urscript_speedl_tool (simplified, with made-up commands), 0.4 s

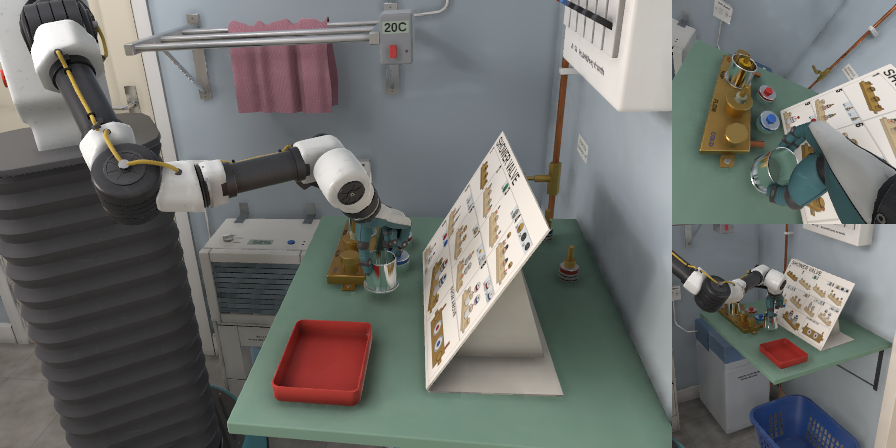R 45 512 922, 0 100 0, 66 0 75, 52, tips 15 13 124, 24 79 125, 7 80 125, -10 42 56, -22 41 51. Base. Camera 592, -3 43 90, 100 7 0

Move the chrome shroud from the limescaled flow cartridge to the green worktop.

speedl(in_tool([-0.008, -0.005, 0.053, 0.00, 0.00, 0.00]), a=5)
rq_move(157)
set_thumb([0.000, 0.000, 0.000])
set_index([0.000, 0.000, 0.000])
set_middle([0.000, 0.000, 0.000])
set_ring([0.000, 0.000, 0.000])
set_little([0.000, 0.000, 0.000])
set_base([0.000, 0.000, 0.000])
